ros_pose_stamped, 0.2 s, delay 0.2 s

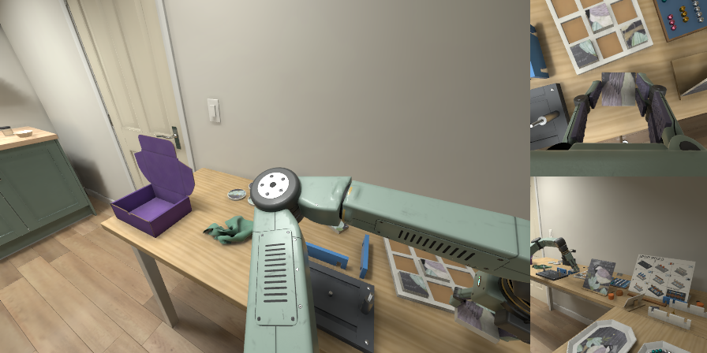R 602 -229 126, 41 -13 -90, -25 -97 2, 55. Base. Camera 237 42 526, 78 41 -47, 46 -89 0
pose: {position: {x: 0.6023, y: -0.2294, z: 0.1257}, orientation: {x: 0.968, y: -0.120, z: 0.216, w: 0.039}}
gripper: {position: 0.0550}
base: {forward: 0.0000, left: 0.0000, turn_left: 0.000}

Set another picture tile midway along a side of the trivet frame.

pose: {position: {x: 0.6824, y: -0.2595, z: 0.1658}, orientation: {x: 0.884, y: -0.340, z: 0.317, w: 0.058}}
gripper: {position: 0.0463}
base: {forward: 0.0000, left: -0.0002, turn_left: 0.000}
